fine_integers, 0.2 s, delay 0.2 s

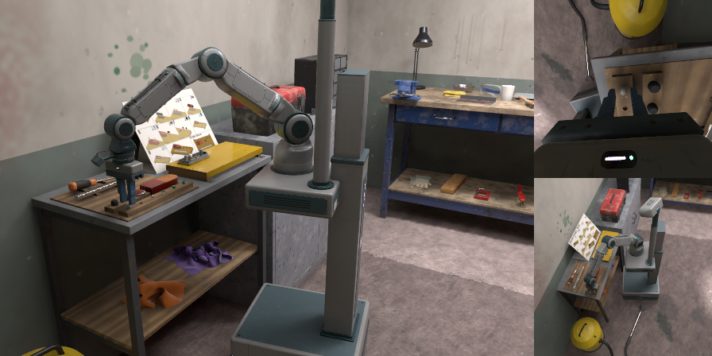R 449 477 903, 0 0 -100, 98 -22 0, 26. Base. Camera -361 1606 1433, 29 -90 -33, -95 -31 0
44946,47677,90341,-24532,-19618,69,2630,0,0,0

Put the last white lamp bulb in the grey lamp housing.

44962,47706,89108,-24536,-19617,54,2630,-3,-1,-2
